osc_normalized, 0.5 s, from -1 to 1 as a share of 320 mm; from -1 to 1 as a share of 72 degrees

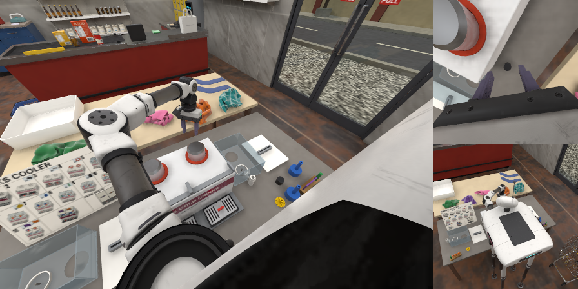R 772 -197 238, -14 16 -98, 73 69 1, 54. Base. Camera 238 -40 742, 58 -34 -74, -51 -86 0

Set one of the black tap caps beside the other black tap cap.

[0.043, -0.080, -0.384, -0.002, 0.000, 0.017, 0.02, 0.000, 0.000, 0.000]
